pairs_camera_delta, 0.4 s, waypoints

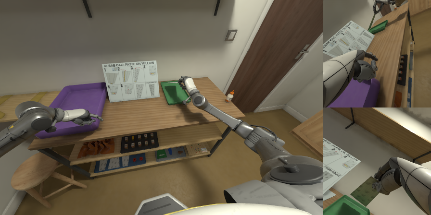R 139 -184 801, -31 -26 91, -15 -94 -32, 0, tips 17 43 133, 24 59 135, 6 57 135, -11 54 131. L -409 107 611, 2 70 72, -61 58 -54, 0, tips 27 -84 102, 31 -119 131, 5 -43 69, -10 -41 64. Base. Head -14 44. Camera 603, 0 -72 -70

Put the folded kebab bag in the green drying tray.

R: position x=-5 y=-23 z=+34 rotation rx=-0.1 ry=+0.2 rz=-0.1 thumb thumb_x=-4 thumb_y=+10 thumb_z=-3 index index_x=-1 index_y=-7 index_z=-3 middle middle_x=+0 middle_y=-4 middle_z=-2 ring ring_x=+0 ring_y=-2 ring_z=-1 | L: position x=+0 y=+0 z=+0 rotation rx=+0.0 ry=+0.1 rz=-0.1 thumb thumb_x=+0 thumb_y=+0 thumb_z=+1 index index_x=+0 index_y=+1 index_z=+0 middle middle_x=+0 middle_y=+0 middle_z=-1 ring ring_x=+0 ring_y=+0 ring_z=+0 | base forward=+0 left=+0 turn_left=+0.0
